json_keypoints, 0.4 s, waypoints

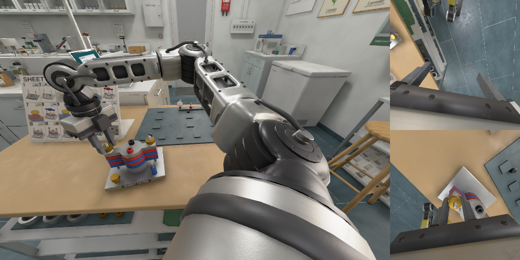R 466 -212 930, 0 0 -100, 13 -99 0, 29. L 407 224 1171, 0 0 -100, 0 100 0, 110. Base. Head -62 36. Camera 81 -77 1210, 38 -71 -59, -88 -47 0
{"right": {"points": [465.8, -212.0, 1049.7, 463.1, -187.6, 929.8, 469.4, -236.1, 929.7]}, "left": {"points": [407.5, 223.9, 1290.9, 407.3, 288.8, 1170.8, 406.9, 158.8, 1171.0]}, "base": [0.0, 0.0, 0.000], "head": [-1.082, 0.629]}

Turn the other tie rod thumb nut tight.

{"right": {"points": [465.2, -213.3, 1049.7, 470.2, -203.7, 929.8, 460.6, -221.3, 929.6]}, "left": {"points": [407.5, 223.1, 1291.7, 408.3, 287.9, 1171.5, 406.3, 157.9, 1171.8]}, "base": [0.0, 0.1, 0.000]}
